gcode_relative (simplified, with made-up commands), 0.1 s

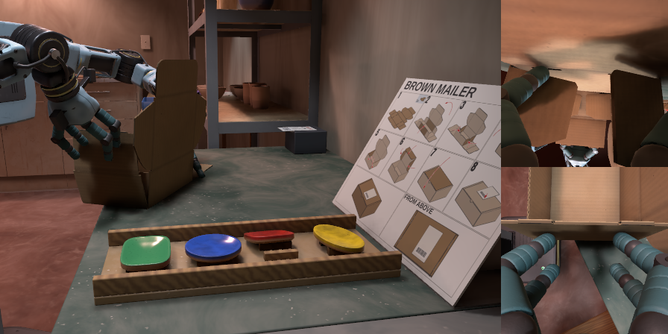R 398 -58 136, 1 55 -83, 100 1 1, 55, tips 18 -35 130, 19 36 131, -19 36 131, -19 -36 131. L 405 224 25, -7 -78 -62, 100 -2 -8, 112, tips 19 95 113, 19 -42 130, -19 -98 110, -19 93 114. Base. Camera 909 -804 306, -25 94 -24, 97 26 0

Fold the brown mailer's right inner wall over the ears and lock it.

T1 G91 G1 X1.6 Y4.6 Z-3.8 A-1.1 B-4.2 C3.6 S56.1
